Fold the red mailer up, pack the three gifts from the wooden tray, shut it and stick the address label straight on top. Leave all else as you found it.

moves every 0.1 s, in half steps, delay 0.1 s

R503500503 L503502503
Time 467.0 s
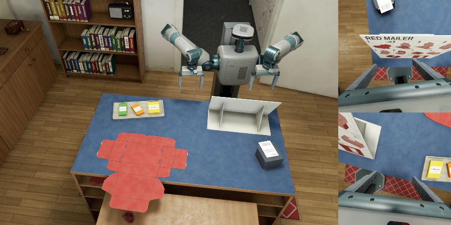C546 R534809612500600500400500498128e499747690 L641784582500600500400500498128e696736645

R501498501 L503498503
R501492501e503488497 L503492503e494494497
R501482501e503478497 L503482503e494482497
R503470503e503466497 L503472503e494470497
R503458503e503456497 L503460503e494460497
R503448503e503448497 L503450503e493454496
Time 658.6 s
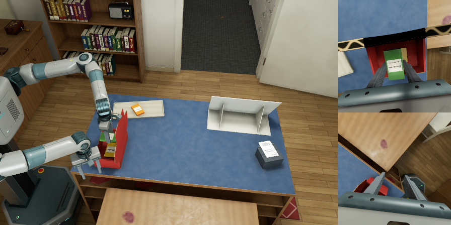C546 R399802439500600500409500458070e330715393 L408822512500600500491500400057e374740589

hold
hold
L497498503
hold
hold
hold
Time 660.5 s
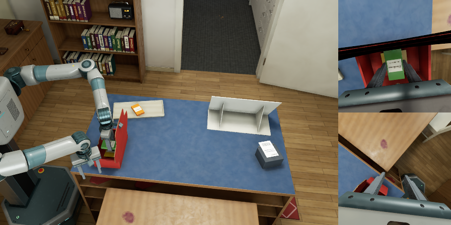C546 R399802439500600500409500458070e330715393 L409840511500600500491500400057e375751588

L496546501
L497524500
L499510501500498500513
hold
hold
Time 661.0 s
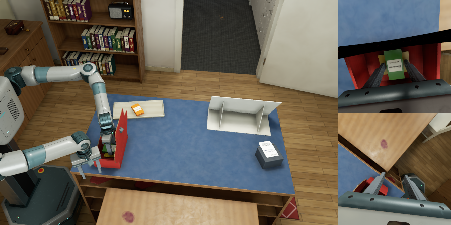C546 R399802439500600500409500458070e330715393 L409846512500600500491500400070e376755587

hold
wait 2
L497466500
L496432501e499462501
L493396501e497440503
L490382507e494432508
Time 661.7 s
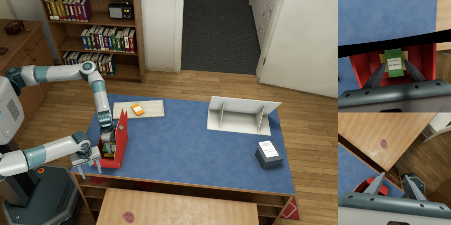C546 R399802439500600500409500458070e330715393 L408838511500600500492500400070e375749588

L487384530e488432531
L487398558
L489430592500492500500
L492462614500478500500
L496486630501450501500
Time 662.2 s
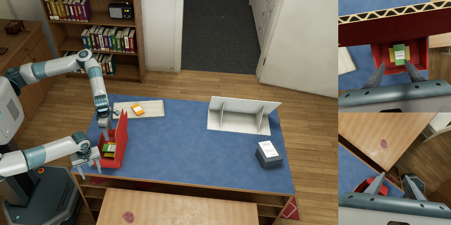C546 R399802439500600500409500458070e330715393 L406819522501600500494500400070e372738597

L498496633501426501500
L498500633501410501500e461498603
L498502633500406500503e458496597
L500502634500404500500e454498596
L506502632500404500500e454502587
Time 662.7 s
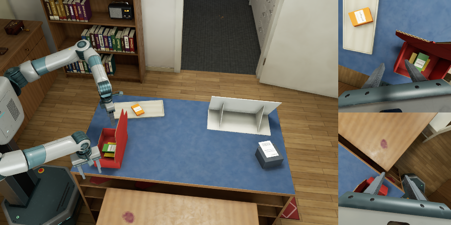C546 R399802439500600500409500458070e330715393 L407819550501600500549500413073e365737620

L520510629500404500500e458510574
L535516622501404501504e467510555
L557524612501402501500
L572528600500402500500
L584534592500404500500
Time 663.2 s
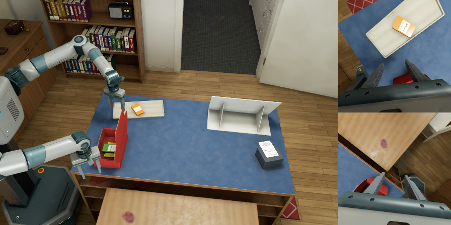C546 R399802440500600500409500458070e330715393 L414822576500600500595500468077e356738636

L591536585501404499505
L594536582501404499500
L592536577501408499500
L583532567501428499500
L567526555501452499500
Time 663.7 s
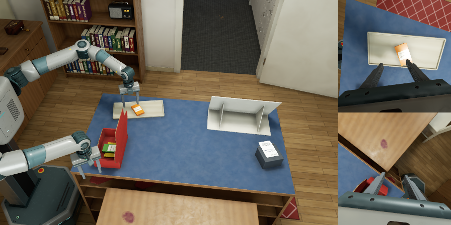C546 R399802440500600500409500458070e330715393 L436831596499600499591501542082e360746632

L541514533503476497500
L520506514
hold
hold
hold
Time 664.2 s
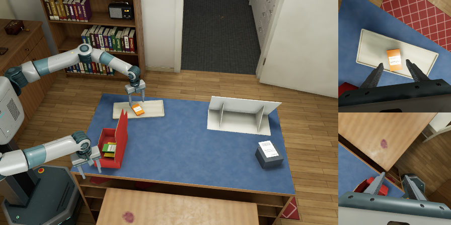C546 R399802440500600500409500458070e330715393 L441833600500600500586500551082e362748629

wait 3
L497496497
hold
L497496497
hold
hold
L496524499500500500495e507510487
L496550499
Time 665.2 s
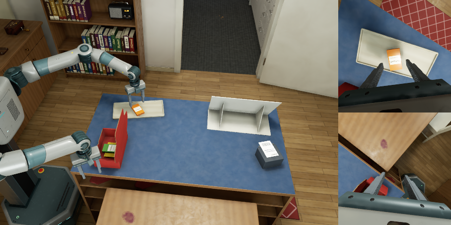C546 R399802440500600500409500458070e330715393 L441833600500600500586500551082e362748629

L496570499
L496570499499500499496
L497558500
L497544500
L497524500
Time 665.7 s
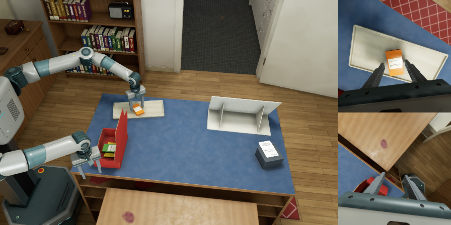C546 R400802440500600500409500458070e330715393 L441846600500600500586500551073e363754627

hold
hold
hold
L497498500500500500495
hold
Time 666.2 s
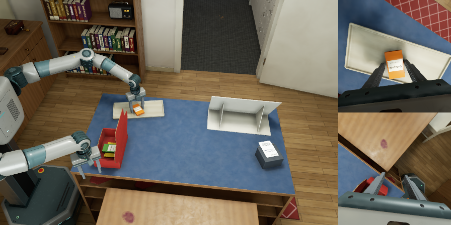C546 R399802440500600500409500458070e330715393 L441849600500600500586500551071e363756627

L497498500500500500495
hold
L499496499500500500495
hold
L499498499500500500495
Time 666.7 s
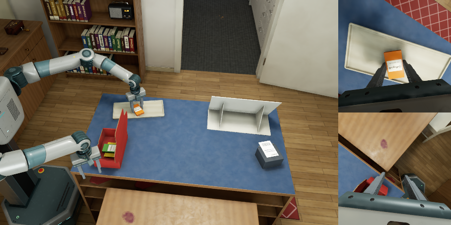C546 R399802440500600500409500458070e330715393 L441849600500600500586500551058e363756627

L497498500
L497498500500500500495
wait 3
L496474499
L496446499500502500500
L490412493500514500500
L479392484500532500500
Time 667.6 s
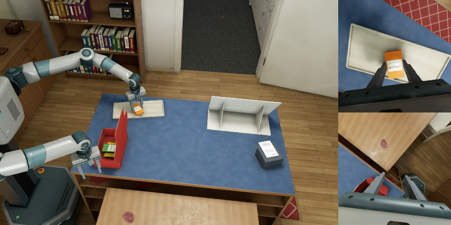C546 R400802440500600500409500458070e330715393 L441845599500600500586500550057e363752628

L458394468500556500500
L438408451501576501500
L420434438501588501500e477456525
L410454428501592501500
L405468423499594501500
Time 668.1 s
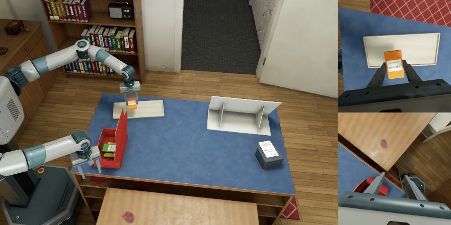C546 R399802440500600500409500458070e330715393 L432827592501600500599499512057e358743634

L403472418500594503500
L409476413500594503500
L419480406500594503500e510488482
L436486395500594503500e523490464
L453490383499594501500e536494442
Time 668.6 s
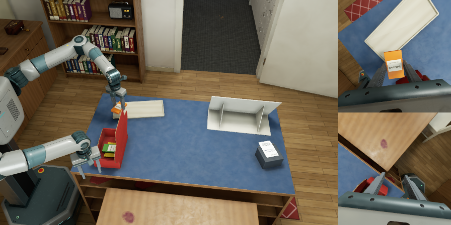C546 R399802440500600500409500458070e330715393 L413821575501600501584500445057e356739637

L473496378499594501500e546500424
L487502375499594501500e551506411
L496504375499592501500
L500504374500588500500
L501504376500572500500
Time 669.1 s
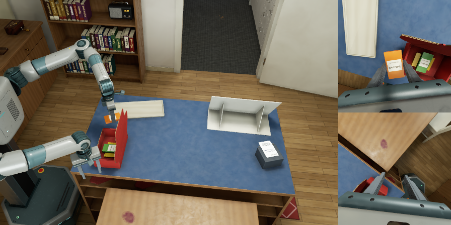C546 R400802440500600500409500458070e330715393 L408821547500600500522500402057e366738618

L501502376499552499500
L501502376499530499500e535508387
L501502378e530506387
L501504393
L500504414
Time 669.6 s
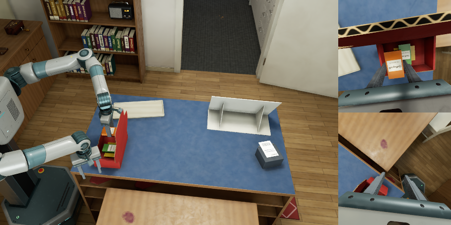C546 R399802439500600500409500458070e330715393 L408822523499600500492500400057e372739599

L499500448
L499498476
hold
hold
hold
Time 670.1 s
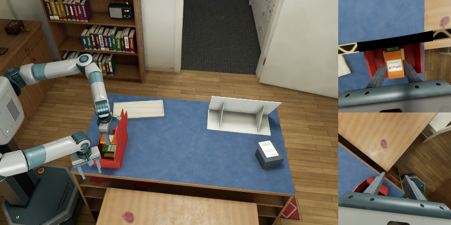C546 R399802439500600500409500458070e330715393 L408822511500600500491500400057e374740588

hold
hold
hold
L497498506
hold
hold
